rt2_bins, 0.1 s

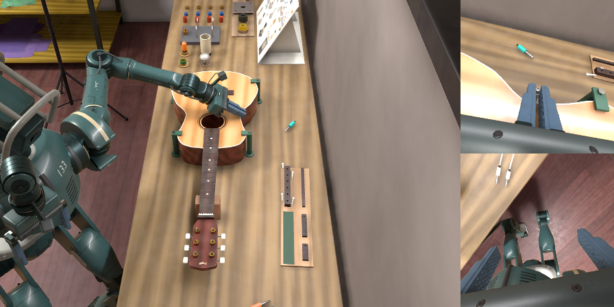R 324 -139 1152, 0 0 -100, 0 -100 0, 110. L 230 708 905, 67 49 -57, 58 -81 -1, 6. Base. Camera 1122 -473 2132, -45 56 -69, 79 61 -2

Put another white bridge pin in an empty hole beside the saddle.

0 128 128 128 128 128 128 0 126 127 128 126 129 128 255 128 128 128
